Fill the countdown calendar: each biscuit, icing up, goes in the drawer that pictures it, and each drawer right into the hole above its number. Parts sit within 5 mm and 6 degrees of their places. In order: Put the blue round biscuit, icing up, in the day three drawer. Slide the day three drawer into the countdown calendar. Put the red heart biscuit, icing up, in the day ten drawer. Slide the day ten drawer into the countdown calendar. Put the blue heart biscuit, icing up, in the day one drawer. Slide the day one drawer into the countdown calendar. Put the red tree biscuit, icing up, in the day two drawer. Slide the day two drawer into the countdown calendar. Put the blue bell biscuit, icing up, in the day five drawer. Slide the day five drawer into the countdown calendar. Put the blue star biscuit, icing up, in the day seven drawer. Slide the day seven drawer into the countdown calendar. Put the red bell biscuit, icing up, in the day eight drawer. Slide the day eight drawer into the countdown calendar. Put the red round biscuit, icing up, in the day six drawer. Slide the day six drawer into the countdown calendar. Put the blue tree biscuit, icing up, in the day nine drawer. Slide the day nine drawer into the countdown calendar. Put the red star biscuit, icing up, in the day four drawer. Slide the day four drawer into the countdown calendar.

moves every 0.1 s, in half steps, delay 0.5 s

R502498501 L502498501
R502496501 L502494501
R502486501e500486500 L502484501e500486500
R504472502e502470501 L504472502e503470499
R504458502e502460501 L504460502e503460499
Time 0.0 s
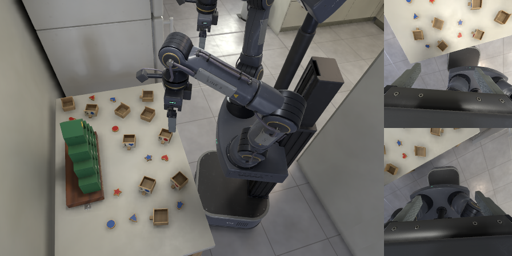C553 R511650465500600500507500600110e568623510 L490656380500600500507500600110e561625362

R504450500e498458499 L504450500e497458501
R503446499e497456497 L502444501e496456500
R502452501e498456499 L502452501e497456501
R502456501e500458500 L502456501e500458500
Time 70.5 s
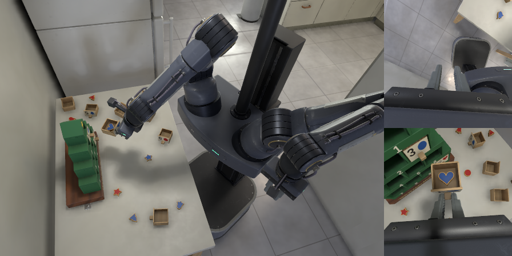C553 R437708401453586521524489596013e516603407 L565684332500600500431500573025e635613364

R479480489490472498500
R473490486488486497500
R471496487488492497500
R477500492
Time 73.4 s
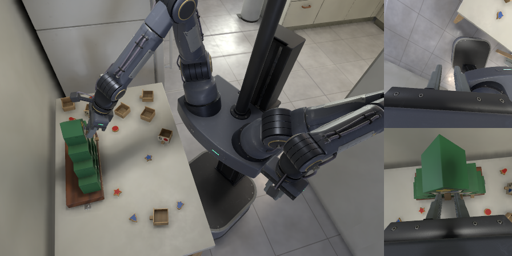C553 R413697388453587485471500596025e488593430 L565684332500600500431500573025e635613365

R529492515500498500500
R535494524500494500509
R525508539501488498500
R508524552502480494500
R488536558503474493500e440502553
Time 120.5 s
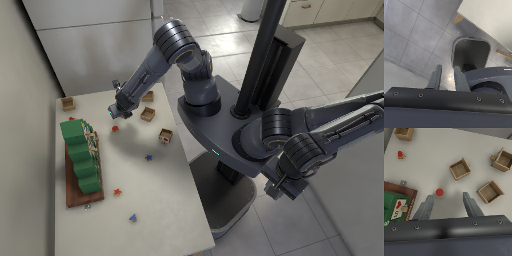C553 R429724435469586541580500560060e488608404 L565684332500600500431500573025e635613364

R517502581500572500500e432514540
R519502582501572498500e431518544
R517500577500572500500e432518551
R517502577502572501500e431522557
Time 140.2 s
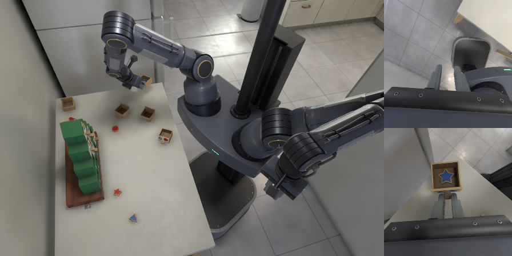C553 R442738491530586541590489458013e444621433 L565684332500600500431500573025e635613364

R497500451499448513500
R498500425498448510500
R500500400498446506500
R503502383499448502500
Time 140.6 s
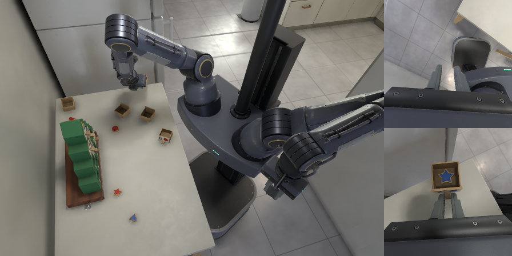C553 R441738492509586550600492496013e447619427 L565684332500600500431500573025e635613364

R503502373499446502500
R504500375498448499500
R504500375498448499500
R504502371498446499500
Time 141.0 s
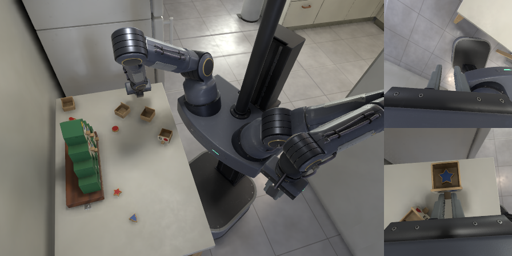C553 R441738479483586547593499536013e455621413 L565684332500600500431500573025e635613365

R504502371503448499500
R506500372506448496500
R507500374509448495500
R506500376509446495500
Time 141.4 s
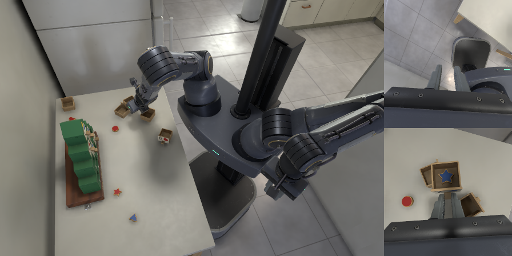C553 R441739452465586537572499569013e477622395 L565684332500600500431500573025e635612364

R505500373511446496500
R504500375507448499500
R504500375500450500500
R503502377496452500500
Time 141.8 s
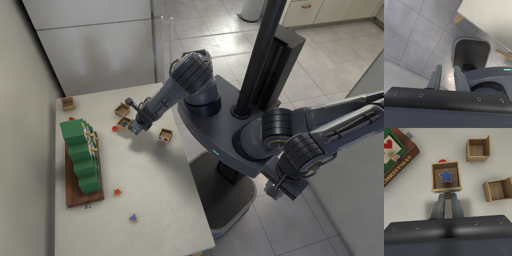C553 R442739423455586523539496592013e500621389 L565684332500600500431500573025e635612364

R494502397492460499500
R483502419488468497500
R475502443486480496500
R472502468488492497500
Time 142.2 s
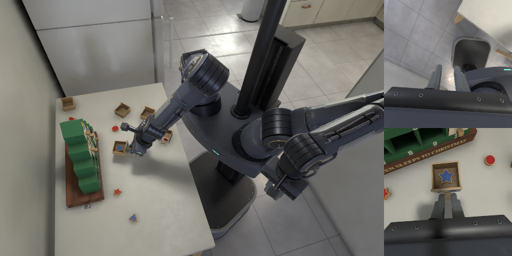C553 R443739395450586510500489599013e512621389 L565684332500600500431500573025e635613364

R476500485492496499500
R485500495
hold
hold
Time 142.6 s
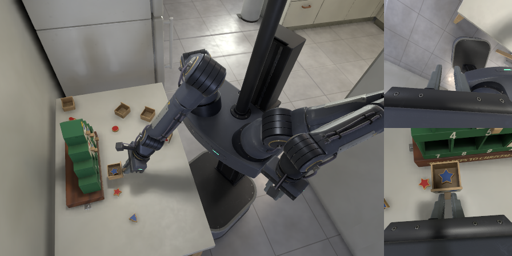C553 R441740374451587490473495596013e510621388 L565684332500600500431500573025e635613364

hold
hold
hold
R499498506
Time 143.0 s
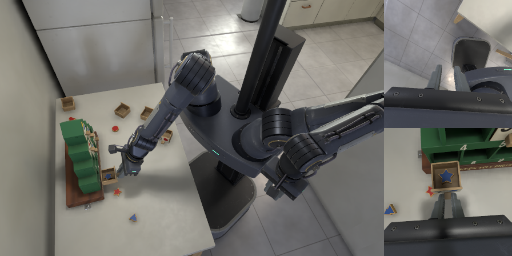C553 R437740370452587485470500595013e502621389 L565684332500600500431500573025e635613364

hold
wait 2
R495500502
R491498500
R481498498
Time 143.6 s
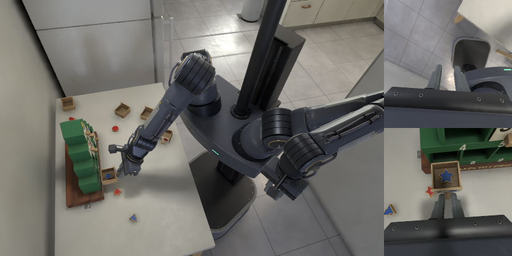C553 R437740371452586485470500595013e503621389 L565684332500600500431500573025e635613364

R472498494
R462500492
R460500491
R458500491
R460500491
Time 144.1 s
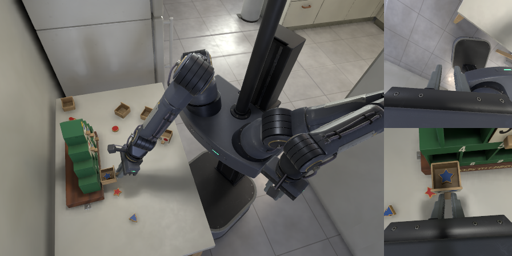C553 R436740370452587485470500595013e501621389 L565684332500600500431500573025e635613364

R466498492
R476498496
R483498499
R489500500500500500512
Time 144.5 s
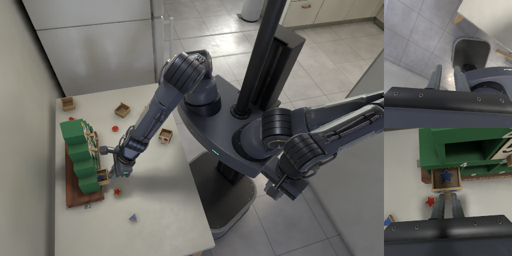C553 R429740368452587485470500595013e494622389 L565684332500600500431500573025e635613364

hold
hold
hold
hold
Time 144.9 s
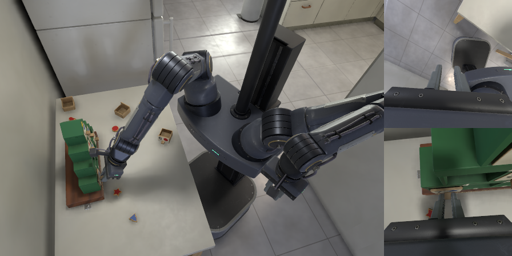C553 R421740366452587485470500595013e487623391 L565684332500600500431500573025e635613365

hold
hold
hold
hold
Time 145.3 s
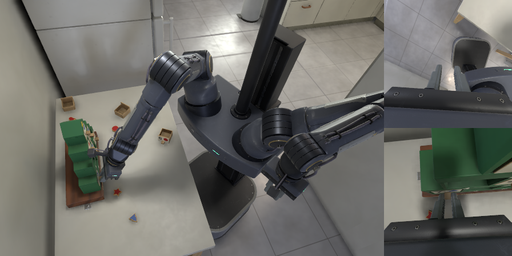C553 R420740366452587485470500595013e486623391 L565684332500600500431500573025e635613364

hold
R507496505
R516494509
R530490515
R539488526500500500509
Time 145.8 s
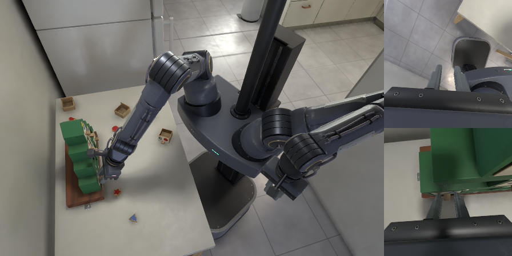C553 R420741366452587485470500595025e486623391 L565684332500600500431500573025e635613365

R538486549
R532488573
R519492598
R507496614
R500498624e477496508
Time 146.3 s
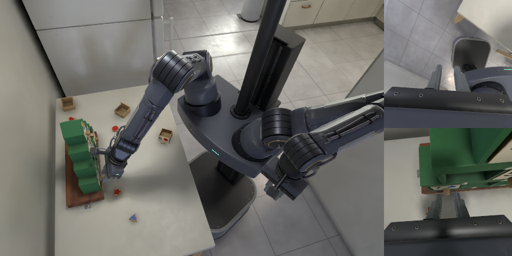C553 R422740367452587485470500595025e489622391 L565684332500600500431500573025e635613365

R496498629e464502508
R488498623499504497500e440500518
R474500615501510494500
R450500596503520488500
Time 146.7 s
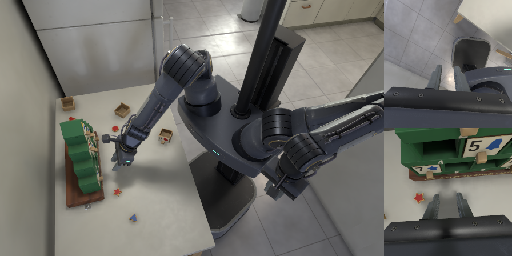C553 R430737382452587485470500595034e495617393 L565684332500600500431500573025e635613364

R428502580505530485500
R420502559503532482500
R422500545502532481500
R420496539501532483500
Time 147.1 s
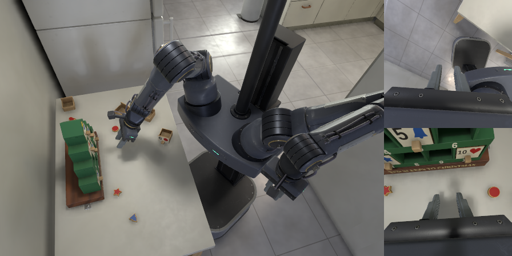C553 R429737408453587485471500596034e486617395 L565684332500600500431500573025e635613364

R417496540500534485500
R417498540499534482500e440526607
R415498540498534480500e446538584
R403500543494540478500
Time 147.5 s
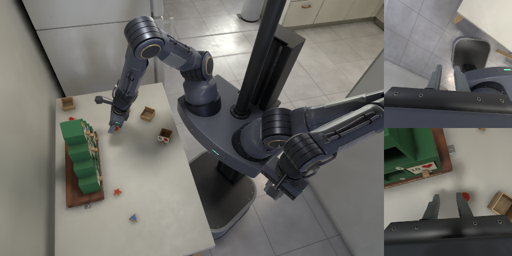C553 R416738425461592495489500599034e464611416 L565684332500600500431500573025e635612364

R394502548492544477500
R393504545490544478500
R404506539489538480500
R426512531491530485500
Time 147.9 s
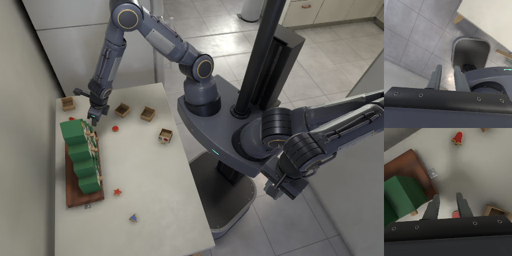C553 R398737434473596504514500599034e448612445 L565684332500600500431500573025e635613365

R447516523493522491500
R471514511497512497500
R489510506
R497504501
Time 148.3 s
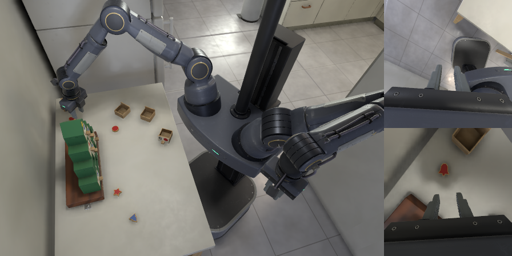C553 R375738443491600504544500590034e435626457 L565684332500600500431500573025e635612365

hold
hold
hold
hold
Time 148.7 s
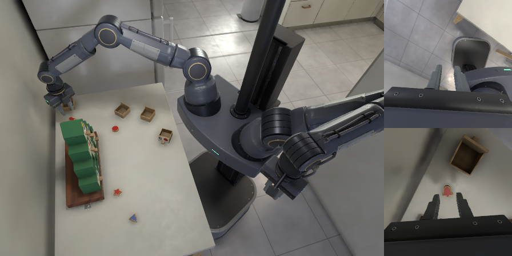C553 R363741448501600500559500581034e428640459 L565684332500600500431500573025e635613365

hold
R503496499
R503496497
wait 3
R502508501500500500497
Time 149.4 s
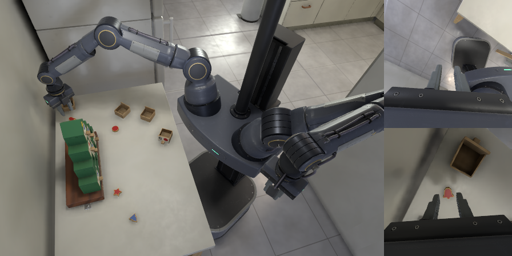C553 R363742448500600500559500581034e428641459 L565684332500600500431500573025e635612365

R502516501500500500496
R501530503
R501538503
R502540501
R502534501499502502497
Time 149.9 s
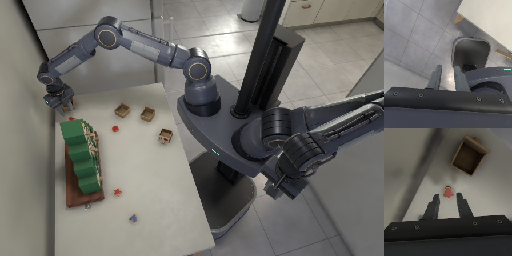C553 R363742448500600500559500581034e428641459 L565684332500600500431500573025e635612365

R502522501
R502512501500500500497
R502506501
R502502501500500500497
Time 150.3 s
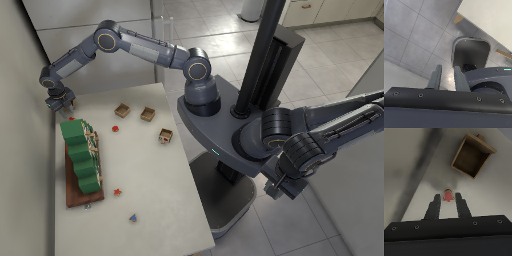C553 R363748448500600500559500581030e427645459 L565684332500600500431500573025e635612365

hold
hold
R502490501
R502478501
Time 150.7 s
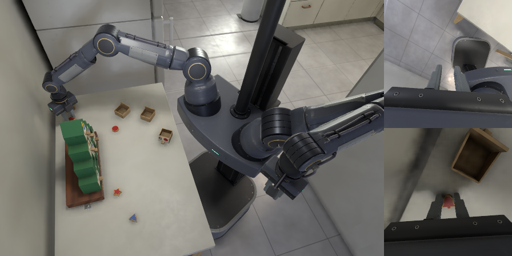C553 R363754448500600500559500580024e426649458 L565684332500600500431500573025e635612365

R501460498
R503448499500498500500
R512442503500490500500
R525446507500480500500
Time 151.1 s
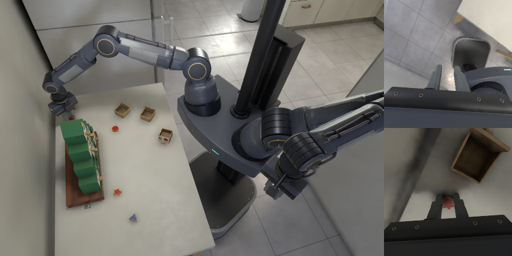C553 R363754448500600500559500580023e426649458 L565684332500600500431500573025e635612365

R544458508500466500500
R562476512500452500500
R574490515500440500500
R580496517500434500500
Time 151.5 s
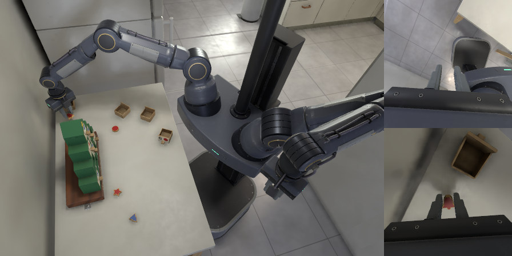C553 R363747448500600500559500581023e427644459 L565684332500600500431500573025e635612365

R583498519501432498500
R583498519501434498500e531464540
R584500517498432499500
R584498517498432499500
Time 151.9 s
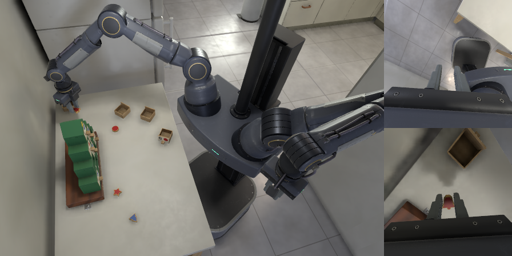C553 R374738450499600500532500595023e433631463 L565684332500600500431500573025e635612365

R584498517500432500500
R582498516500434500500
R582502518501434498500
R573504517501440498500
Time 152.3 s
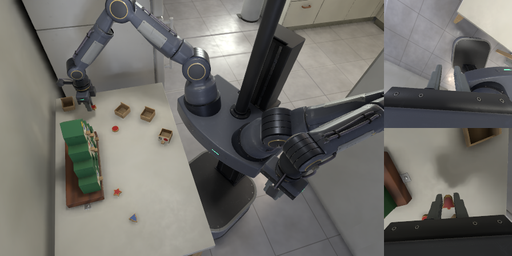C553 R389738453500600501488499599023e440621470 L565684332500600500431500573025e635612364

R562510512500450500500
R543516508500464500500
R526516505501480498500
R512514503501492498500
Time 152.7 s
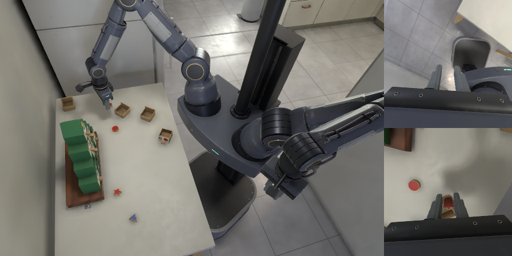C553 R409738457500600500436500577023e447614477 L565684332500600500431500573025e635612364

R504508502500498500500
hold
hold
R499504502
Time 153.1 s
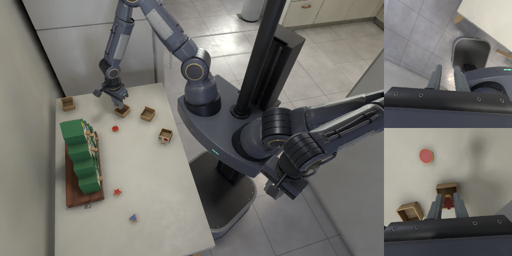C553 R420740459500600500415500553023e450612479 L565684332500600500431500573025e635613364

R499512502500502500500
R499526502
R499536502
R499536502
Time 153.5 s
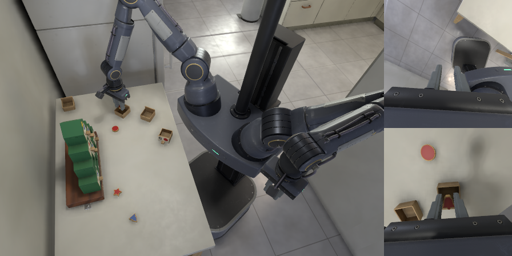C553 R422742459500600500413500550023e449613479 L565684332500600500431500573025e635613364

R500530500
R500520500
R502510501500500500503
R502504501
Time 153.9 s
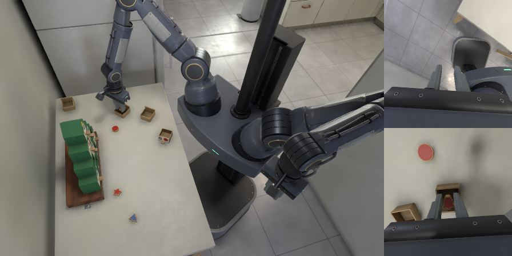C553 R422745459500600500414500550023e447615478 L565684332500600500431500573025e635613364

hold
hold
hold
hold
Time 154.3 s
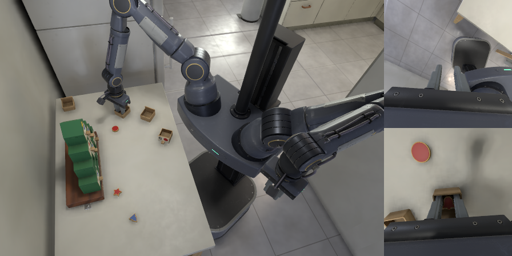C553 R421752459500600500414500550023e442620477 L565684332500600500431500573025e635613364

R502492501
R502484501
R501470503
R501460503
R503450503497500501500
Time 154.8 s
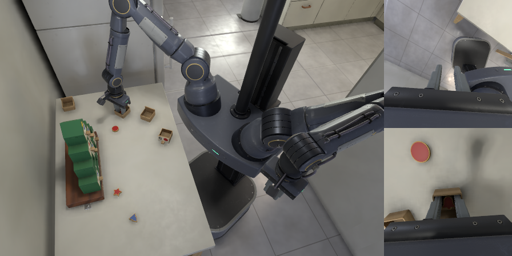C553 R421753459500600500414500550026e442620476 L565684332500600500431500573025e635613364

R505448504494500504505
R511458516483500510500
R517472525474500515500
R518484529471500516500
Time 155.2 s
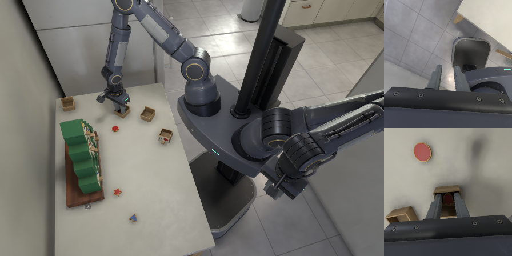C553 R421748460500600500414500550026e444618477 L565684332500600500431500573025e635613364

R517496527471500516500
R516502529471500516500e550524591
R516506529474500515500
R519512528473500517500
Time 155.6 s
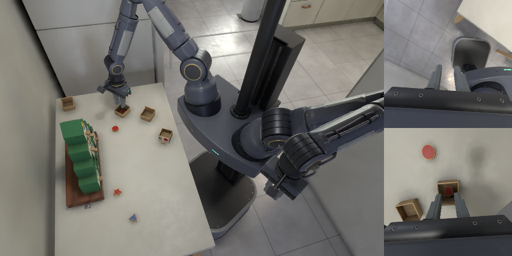C553 R423739462495600492414500550026e453611483 L565684332500600500431500573025e635613364

R515516526473500517500
R507516518482500512500
R503514508491500505500
R500508500
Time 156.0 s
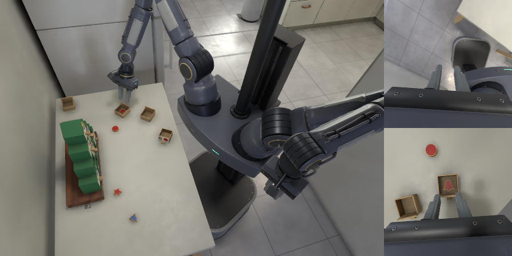C553 R426738468484594471414501550031e465612501 L565684332500600500431500573025e635613364

hold
hold
hold
hold
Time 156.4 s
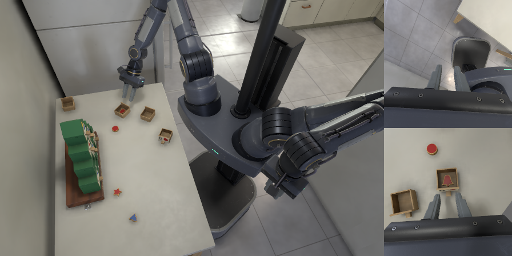C553 R429741472475587457414500550031e478624522 L565684332500600500431500573025e635613364

hold
R501502498
hold
R500500500
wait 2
R501506498
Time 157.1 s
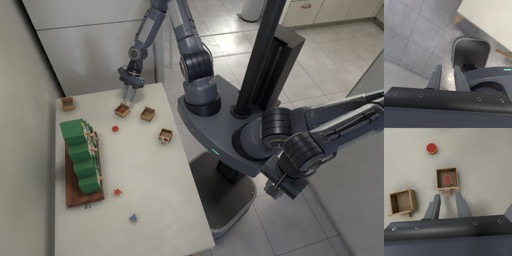C553 R429742472475586456414500550031e478626523 L565684332500600500431500573025e635613364

R500514496
R497528492
R493536491500502500500
R494536493
R497532497
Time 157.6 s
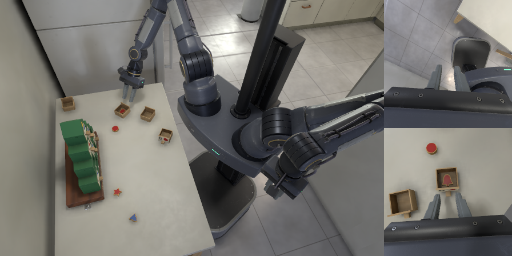C553 R428742472475586456414500550031e478626523 L565684332500600500431500573025e635613364

R501524498
R500514500
hold
hold
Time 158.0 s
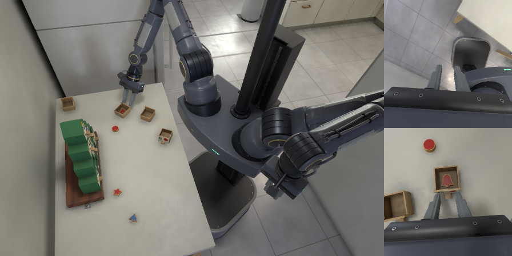C553 R427749470475586456414500551031e474631524 L565684332500600500431500573025e635613364

R503498499502500501477
hold
hold
hold
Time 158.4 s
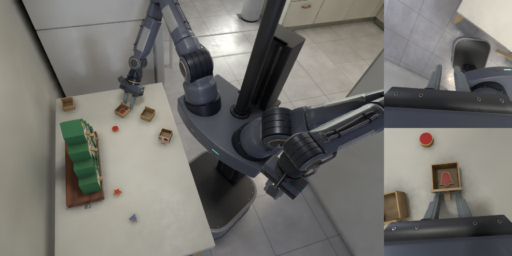C553 R427753470475586456414500551031e470636525 L565684332500600500431500573025e635613364

hold
hold
hold
hold
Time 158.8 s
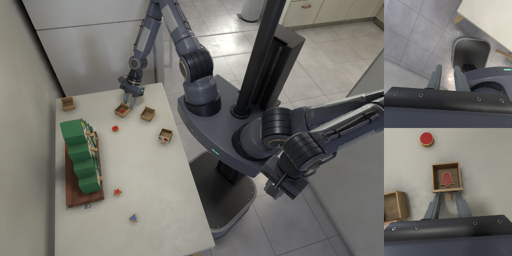C553 R428753470474587457414500551025e470635525 L565684332500600500431500573025e635613364

R500492500
R500482500
R501464498
R502450494498502499500
R505446478495506496500
R509450460495510491500
